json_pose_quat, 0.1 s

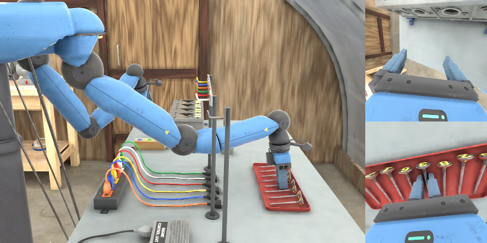R 644 -495 20, 10 -9 -99, -66 -75 0, 16. L 619 289 143, 47 27 -84, -58 -63 -52, 94. Base. Camera -340 -1184 580, 60 75 -28, 78 -62 0
{"right": {"position": [0.644, -0.495, 0.020], "rotation": [0.023, 0.933, -0.353, 0.061], "gripper": 0.016}, "left": {"position": [0.619, 0.289, 0.143], "rotation": [0.225, -0.885, 0.370, -0.170], "gripper": 0.094}, "base": [0.000, 0.000, 0.000]}

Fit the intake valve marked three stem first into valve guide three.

{"right": {"position": [0.644, -0.495, 0.018], "gripper": 0.000}}
